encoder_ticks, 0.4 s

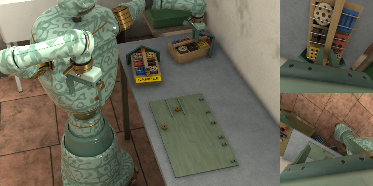R joints 148 42 -112 87 -104 135 -113, 440 -261 456, -1 0 -100, -96 -26 1, 110. L joints 122 120 -112 86 112 -108 -109, 173 701 91, 0 0 -100, -93 37 0, 17. Torso joints 348. Base. Camera 1196 -760 1262, -53 52 -67, 71 70 -2
3729,2521,772,3033,865,3587,762,110,3433,3418,771,3027,3323,817,806,17,348,0,0,2048

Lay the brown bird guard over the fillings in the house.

3728,2520,772,3032,866,3587,762,110,3435,3418,764,3024,3319,826,800,11,348,0,0,2048
